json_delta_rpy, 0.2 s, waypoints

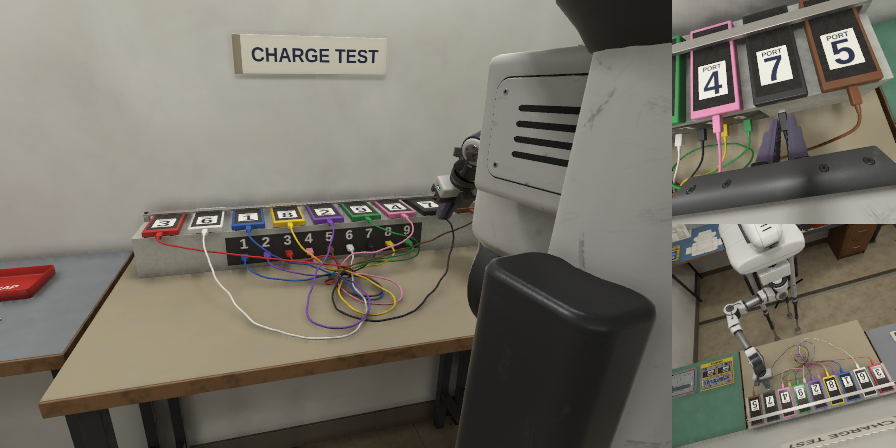R 789 -330 117, 57 -10 -82, -16 -99 1, 11. Base. Camera 54 271 410, 87 -36 -33, -38 -92 0

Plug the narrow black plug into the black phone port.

{"arm": {"position": {"x": 3.3, "y": -2.2, "z": 0.5}, "grip": 0.00}, "base": {"forward": 0.2, "left": 0.0, "turn_left": 0.0}}
